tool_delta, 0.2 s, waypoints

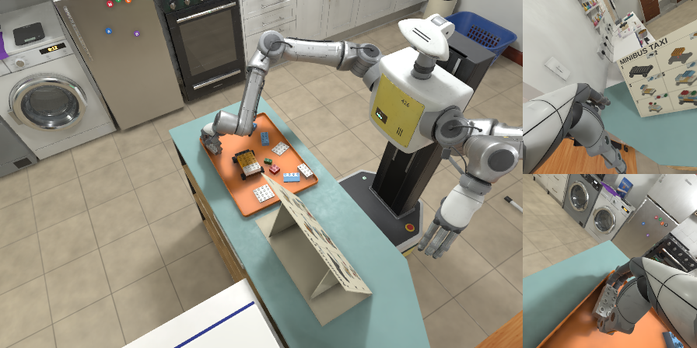R -257 1064 968, 0 100 0, -68 0 73, 61, tips 12 12 134, 26 89 135, 7 89 135, -11 44 71. L 408 799 411, 0 100 0, 60 0 80, 104, tips 9 10 133, 25 -112 135, 6 -113 135, -11 -113 131. Base. Camera 1089, -4 79 61, 100 5 0

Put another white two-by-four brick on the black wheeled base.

R495489487500500488484t501517499i499493499m500493499r500500498 L500500500 B500500500
